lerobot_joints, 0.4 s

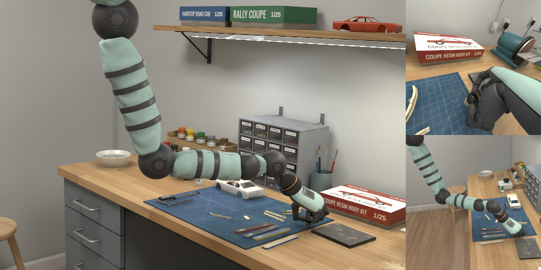R joints 28 11 83 -1 -52 30, 520 -236 16, 25 20 -95, 64 -77 1, 12, tips 15 27 108, 22 63 109, 5 45 63, -12 43 55, -28 40 51. Torso joints 481. Base. Camera -735 -1189 581, 64 74 -20, 76 -65 3
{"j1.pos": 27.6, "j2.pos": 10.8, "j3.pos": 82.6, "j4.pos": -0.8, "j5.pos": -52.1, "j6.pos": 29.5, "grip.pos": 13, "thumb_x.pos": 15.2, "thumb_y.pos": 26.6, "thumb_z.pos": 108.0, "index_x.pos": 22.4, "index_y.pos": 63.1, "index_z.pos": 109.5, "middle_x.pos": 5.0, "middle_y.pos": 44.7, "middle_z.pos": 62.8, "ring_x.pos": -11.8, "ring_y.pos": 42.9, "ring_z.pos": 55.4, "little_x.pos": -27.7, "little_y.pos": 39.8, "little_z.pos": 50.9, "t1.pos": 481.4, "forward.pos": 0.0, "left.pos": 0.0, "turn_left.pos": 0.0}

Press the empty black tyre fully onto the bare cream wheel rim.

{"j1.pos": 29.8, "j2.pos": 10.5, "j3.pos": 80.8, "j4.pos": -7.3, "j5.pos": -48.3, "j6.pos": 35.5, "grip.pos": 0, "thumb_x.pos": 15.8, "thumb_y.pos": 32.9, "thumb_z.pos": 105.9, "index_x.pos": 21.4, "index_y.pos": 55.6, "index_z.pos": 106.1, "middle_x.pos": 5.0, "middle_y.pos": 44.7, "middle_z.pos": 62.7, "ring_x.pos": -11.6, "ring_y.pos": 42.1, "ring_z.pos": 56.0, "little_x.pos": -27.5, "little_y.pos": 39.9, "little_z.pos": 50.9, "t1.pos": 481.4, "forward.pos": 0.0, "left.pos": 0.0, "turn_left.pos": 0.0}
